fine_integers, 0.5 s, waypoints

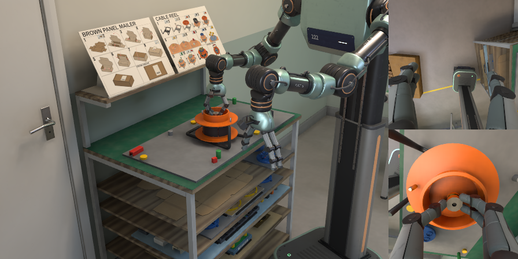R 377 -405 141, -3 -6 -100, 66 -75 3, 22, tips 0 -20 145, 12 19 146, -12 20 146. L 657 237 269, 0 0 -100, 0 -100 0, 126, tips 0 75 145, 12 -74 147, -12 -74 147. Base. Camera 1404 1114 853, -47 -79 -40, -85 53 -4
37662,-40491,14060,28965,10940,-714,2232,0,-1972,14475,1151,1917,14570,-1152,2024,14593,65653,23674,26927,-31399,-9,24,12610,0,7514,14544,1151,-7408,14653,-1152,-7408,14653,0,0,0

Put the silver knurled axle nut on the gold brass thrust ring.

37878,-40635,13927,30503,-7010,-1017,739,0,-639,13996,1152,953,14271,-1151,858,14284,65668,23664,26915,-31404,-9,25,12610,0,7516,14543,1152,-7410,14652,-1152,-7410,14652,2,2,3
